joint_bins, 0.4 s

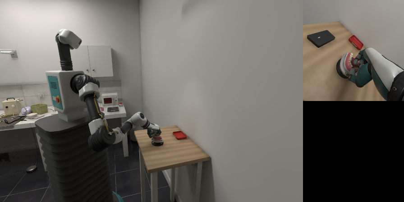R joints -29 42 121 -2 -58 60, 349 -409 916, 13 -6 -99, 88 -45 14, 5, tips 18 32 106, 18 62 107, 6 43 74, -10 40 66, -21 39 60. Torso joints 441. Base. Camera -430 -959 1441, 78 58 -25, 59 -81 -2

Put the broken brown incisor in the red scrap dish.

128 128 128 128 128 128 0 128 132 128 128 125 128 128 128 128 128 128 128 128 128 128 128 128 128 128
